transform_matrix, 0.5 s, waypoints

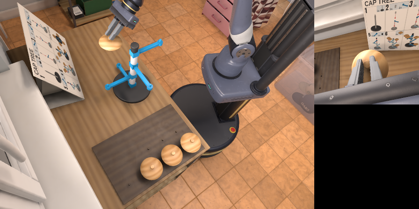R 661 -41 331, 61 32 -72, 46 -89 0, 16. Base. Camera 707 644 1005, -21 -45 -87, -97 20 13
matrix: 0.641 0.462 0.614 0.661 0.331 -0.887 0.322 -0.041 0.693 -0.003 -0.721 0.331; gripper: 0.016
base: 0.000 0.000 0.000

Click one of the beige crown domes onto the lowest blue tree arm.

matrix: 0.678 0.374 0.633 0.561 0.270 -0.927 0.259 -0.117 0.684 -0.004 -0.730 0.319; gripper: 0.008
